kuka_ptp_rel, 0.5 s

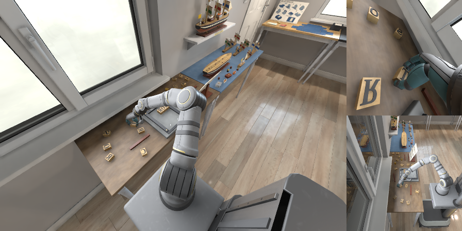R joints 68 59 55 101 -27 22 -46, 522 -108 15, 0 0 -100, 85 53 1, 33, tips 13 16 104, 18 62 105, 3 62 105. Torso joints 490. Base. Head -48 50. Camera -9 100 699, 43 -48 -76, -75 -67 0

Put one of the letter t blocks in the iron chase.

PTP_REL {A1 2.63, A2 -4.38, A3 2.86, A4 1.30, A5 2.13, A6 2.42, A7 1.46}
GRIP(19.2)
SET_thumb({thumb_x -0.9, thumb_y -11.3, thumb_z 2.3})
SET_index({index_x 0.4, index_y 7.5, index_z 1.2})
SET_middle({middle_x 0.1, middle_y 4.4, middle_z 0.5})
